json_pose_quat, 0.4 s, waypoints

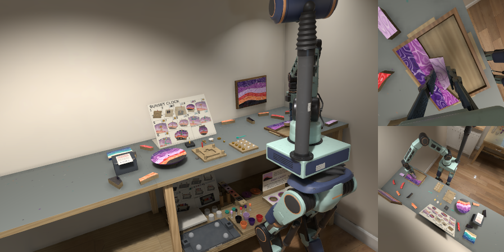R 455 -358 67, 0 0 -100, -96 27 0, 33. Base. Camera -759 875 648, 88 -35 -33, -40 -91 -11
{"arm": {"position": [0.455, -0.358, 0.067], "rotation": [0.002, 0.606, -0.796, -0.001], "gripper": 0.033}, "base": [0.000, 0.000, 0.000]}

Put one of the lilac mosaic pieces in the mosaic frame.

{"arm": {"position": [0.456, -0.355, 0.065], "rotation": [0.000, 0.606, -0.795, 0.003], "gripper": 0.000}}
